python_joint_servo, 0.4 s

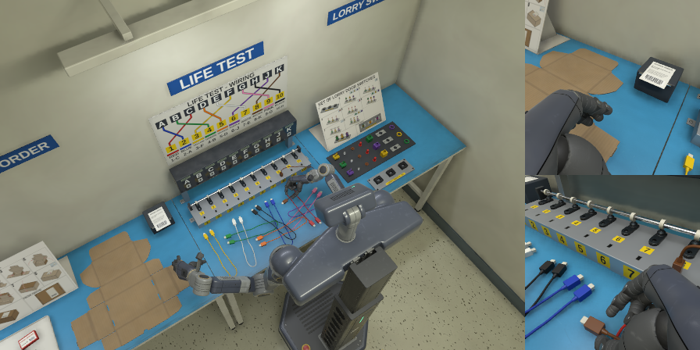R joints 19 21 -14 78 53 -78 -15, 510 -94 47, -23 59 -77, 93 37 0, 12, tips 15 28 125, 16 66 126, 7 43 74, -10 40 66, -21 39 60. L joints 49 24 19 103 35 -94 8, 408 501 180, 49 -42 -77, -65 -76 0, 96, tips 15 12 123, 21 -106 124, 4 -106 125, -13 -107 122, -28 -104 102. Torso joints 599. Base. Camera -347 503 1855, 48 -25 -84, -52 -85 -5
right.servo_j([0.331, 0.365, -0.238, 1.369, 0.924, -1.359, -0.257])
right.gripper.move(0.012)
right.move_thumb(0.015, 0.028, 0.125)
right.move_index(0.016, 0.066, 0.126)
right.move_middle(0.007, 0.043, 0.074)
right.move_ring(-0.010, 0.040, 0.066)
right.move_little(-0.021, 0.039, 0.060)
left.servo_j([0.852, 0.424, 0.335, 1.804, 0.613, -1.640, 0.144])
left.gripper.move(0.096)
left.move_thumb(0.015, 0.012, 0.123)
left.move_index(0.021, -0.106, 0.124)
left.move_middle(0.004, -0.106, 0.125)
left.move_ring(-0.013, -0.107, 0.122)
left.move_little(-0.028, -0.104, 0.102)
torso.move(0.599)
base.move(0.000, 0.000, 0.000)

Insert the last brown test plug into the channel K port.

right.servo_j([0.271, 0.242, -0.248, 1.479, 0.801, -1.168, -0.071])
right.move_index(0.015, 0.066, 0.126)
